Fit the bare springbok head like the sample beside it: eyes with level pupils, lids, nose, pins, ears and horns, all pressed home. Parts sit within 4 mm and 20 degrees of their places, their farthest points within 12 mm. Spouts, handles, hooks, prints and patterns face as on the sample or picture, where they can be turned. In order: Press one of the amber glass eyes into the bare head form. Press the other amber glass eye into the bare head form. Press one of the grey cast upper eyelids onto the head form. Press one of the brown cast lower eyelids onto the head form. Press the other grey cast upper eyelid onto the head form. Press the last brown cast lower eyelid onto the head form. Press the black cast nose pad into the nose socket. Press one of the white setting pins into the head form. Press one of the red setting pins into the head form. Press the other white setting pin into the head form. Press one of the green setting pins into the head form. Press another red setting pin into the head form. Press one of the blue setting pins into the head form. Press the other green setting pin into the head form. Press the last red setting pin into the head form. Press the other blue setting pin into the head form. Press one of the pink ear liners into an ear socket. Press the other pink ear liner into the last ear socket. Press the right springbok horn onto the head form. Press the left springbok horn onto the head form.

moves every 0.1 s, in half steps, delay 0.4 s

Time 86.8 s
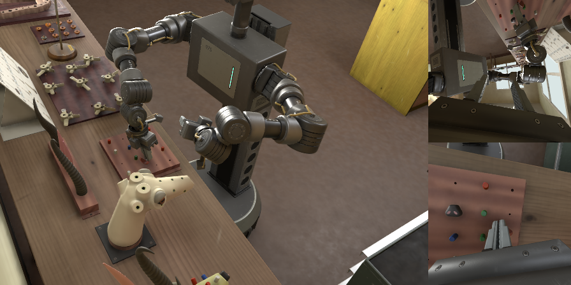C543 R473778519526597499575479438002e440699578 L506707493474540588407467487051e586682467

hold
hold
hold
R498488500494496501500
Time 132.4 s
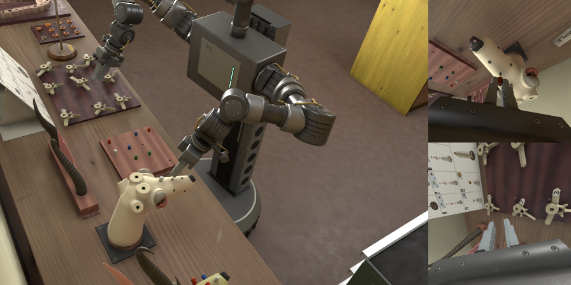C543 R413749592457586473562550560019e417663658 L497734462453588492472476407010e591677469

L498524498
L498524498501498496500
L499526496
hold
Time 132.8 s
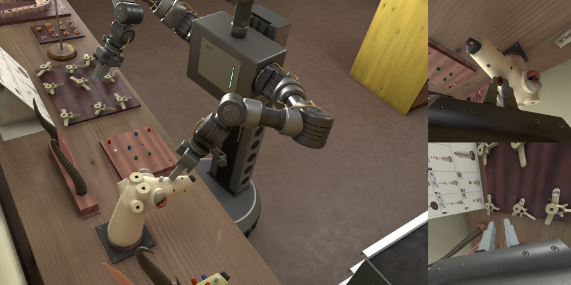C543 R413748592457586473562550560019e417663658 L496737462452588491473476407010e590679468

hold
L500512500500500498500
L500500500500500500500
L500498502
hold
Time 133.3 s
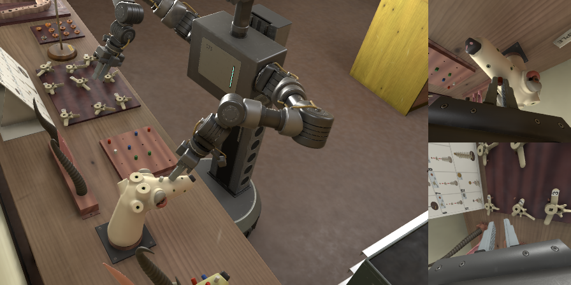C543 R414748592457586473562551560019e417663658 L496738462452587490473475407010e590679468

hold
hold
hold
L500498502500500502510
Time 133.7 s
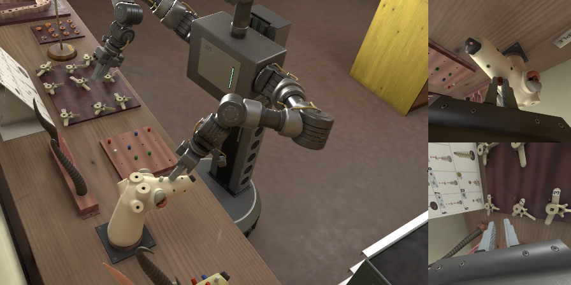C543 R413749592457586473562550560019e417663658 L496738462452587491473475407010e591679468

L500498502500500502509
hold
hold
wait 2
L502494500
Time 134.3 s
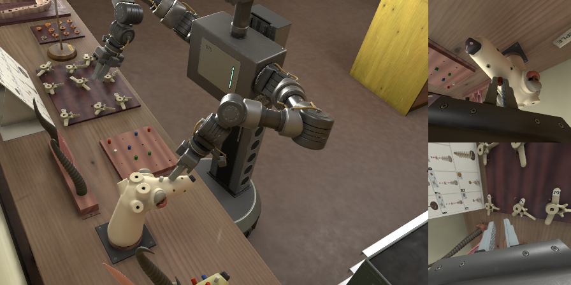C543 R413749592457586473562550560019e417663658 L496738462452587490474475407011e591679468

L503484503
L504468511501502496500
L502450527504508493500e486462515
L485454550505512489503e465452521
